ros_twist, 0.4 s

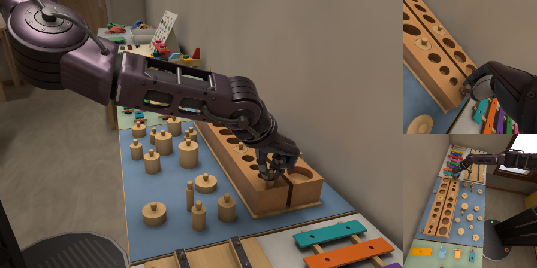R 319 -590 94, 4 1 -100, 97 -26 3, 5, tips 13 30 105, 20 48 106, 6 48 106, -8 35 49, -18 35 44. Base. Camera -116 -827 423, 64 62 -45, 70 -72 -1

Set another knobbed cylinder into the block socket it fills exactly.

twist: {linear: {x: -0.002, y: 0.001, z: -0.022}, angular: {x: 0.00, y: 0.00, z: 0.00}}
gripper: {position: 0.000}
thumb: {thumb_x: 0.000, thumb_y: 0.000, thumb_z: 0.000}
index: {index_x: 0.000, index_y: 0.000, index_z: 0.000}
middle: {middle_x: 0.000, middle_y: 0.000, middle_z: 0.000}
ring: {ring_x: 0.000, ring_y: 0.000, ring_z: 0.000}
little: {little_x: 0.000, little_y: 0.000, little_z: 0.000}
cmd_vel: {linear: {x: 0.000, y: 0.000}, angular: {z: 0.000}}
